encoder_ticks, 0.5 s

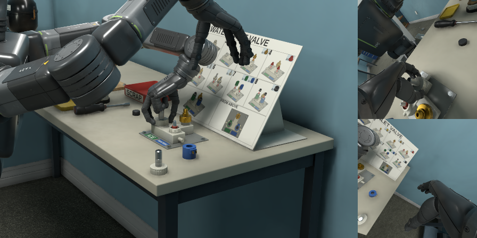R joints 125 48 -81 89 -85 84 -158, 541 -221 282, 0 0 -100, 92 38 0, 96, tips 15 -12 123, 21 106 124, 4 106 125, -13 107 122, -28 104 102. L joints 106 21 -99 73 128 -109 -126, 466 115 46, 0 -1 -100, 100 -2 0, 33, tips 15 -23 124, 25 -72 125, 6 -72 125, -10 -43 56, -22 -42 51. Torso joints 197. Camera 260 -1452 564, 15 94 -31, 99 -16 1
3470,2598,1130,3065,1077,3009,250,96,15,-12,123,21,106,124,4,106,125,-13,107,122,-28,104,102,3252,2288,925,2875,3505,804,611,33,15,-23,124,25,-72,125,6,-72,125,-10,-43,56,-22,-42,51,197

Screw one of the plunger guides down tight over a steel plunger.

3468,2599,1130,3066,1077,3007,251,96,15,-12,123,21,106,124,4,106,125,-13,107,122,-28,104,102,3348,2199,789,2941,3404,762,184,18,15,-37,121,23,-62,123,6,-62,122,-11,-43,55,-21,-41,51,198
